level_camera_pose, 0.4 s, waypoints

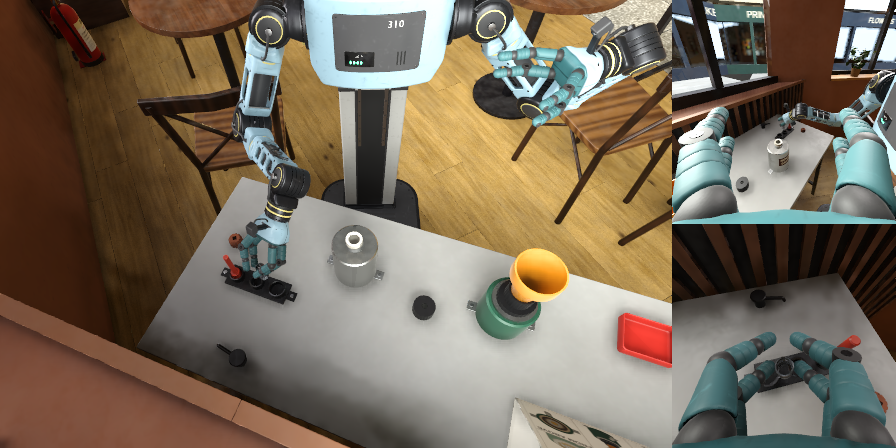R -230 835 387, -42 67 -61, -82 0 57, 13, tips 19 -15 131, 19 14 130, -19 18 131, -19 -18 132. L 297 493 560, -95 7 -30, -30 1 96, 112, tips 19 66 131, 19 -66 131, -19 -66 131, -19 66 131. Base. Camera 960, -5 86 51, 100 5 0
R443709347458567439418500557013t500500500i500500500m500500500r500500500 L574623390405507470470501596112t500500500i500500500m500500500r500500500 B500500500

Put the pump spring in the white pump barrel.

R467693345476567430406500533017t500499500i500503501m500497500r500501500
